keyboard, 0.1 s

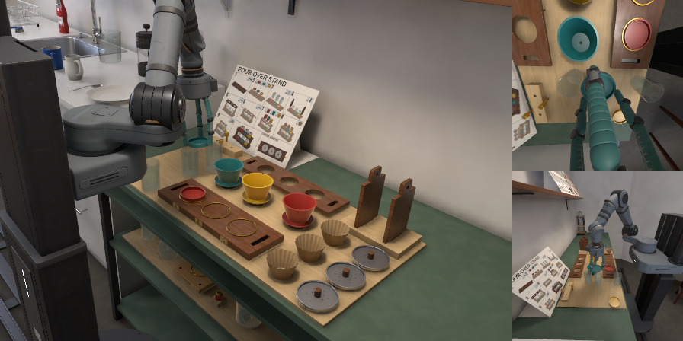R -151 573 1313, 9 99 -8, -3 -8 -100, 72. Base. Camera 1500, 2 46 89, 100 -5 0

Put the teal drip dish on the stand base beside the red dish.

> d8 s22 i1 x6
